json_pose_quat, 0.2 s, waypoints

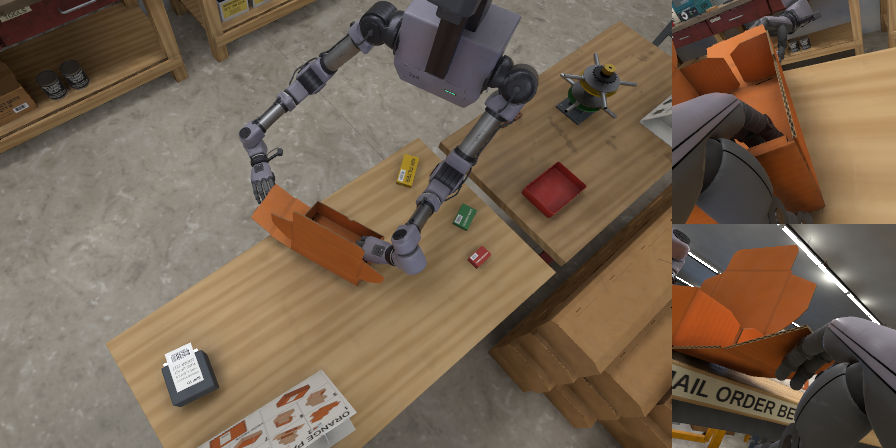R 513 -327 803, 47 67 -57, 52 31 80, 60, tips 15 9 124, 24 84 126, 5 84 125, -14 85 122, -36 85 109. L 507 62 820, -25 -13 -96, -15 98 -10, 46, tips 15 -16 124, 23 -77 125, 5 -77 125, -14 -78 121, -35 -78 109. Base. Camera 1096 181 2190, -40 -18 -90, -50 87 5
{"right": {"position": [0.513, -0.327, 0.803], "rotation": [0.083, 0.370, 0.805, 0.456], "gripper": 0.060, "thumb": [0.015, 0.009, 0.124], "index": [0.024, 0.084, 0.126], "middle": [0.005, 0.084, 0.125], "ring": [-0.014, 0.085, 0.122], "little": [-0.036, 0.085, 0.109]}, "left": {"position": [0.507, 0.062, 0.820], "rotation": [0.128, 0.066, -0.988, 0.058], "gripper": 0.046, "thumb": [0.015, -0.016, 0.124], "index": [0.023, -0.077, 0.125], "middle": [0.005, -0.077, 0.125], "ring": [-0.014, -0.078, 0.121], "little": [-0.035, -0.078, 0.109]}, "base": [0.000, 0.000, 0.000]}

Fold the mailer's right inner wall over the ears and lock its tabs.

{"right": {"position": [0.516, -0.322, 0.833], "rotation": [0.051, 0.330, 0.833, 0.441], "thumb": [0.016, 0.009, 0.124], "middle": [0.005, 0.085, 0.125], "little": [-0.036, 0.084, 0.109]}, "left": {"position": [0.501, 0.063, 0.810], "rotation": [0.153, 0.067, -0.984, 0.059], "little": [-0.035, -0.077, 0.109]}}
